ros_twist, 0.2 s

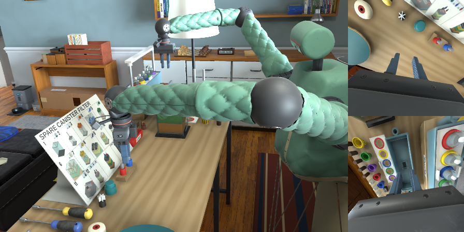R 647 -535 277, 0 1 -100, 95 -31 0, 22. L 824 247 169, -1 0 -100, -7 -100 0, 35. Base. Camera 700 1214 717, -4 -92 -39, -100 7 -5

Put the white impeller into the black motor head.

right_twist: {linear: {x: -0.001, y: -0.004, z: -0.006}, angular: {x: 0.00, y: 0.00, z: 0.00}}
right_gripper: {position: 0.022}
left_twist: {linear: {x: 0.181, y: 0.062, z: -0.113}, angular: {x: 0.00, y: 0.00, z: 0.11}}
left_gripper: {position: 0.035}
cmd_vel: {linear: {x: 0.000, y: 0.000}, angular: {z: 0.00}}
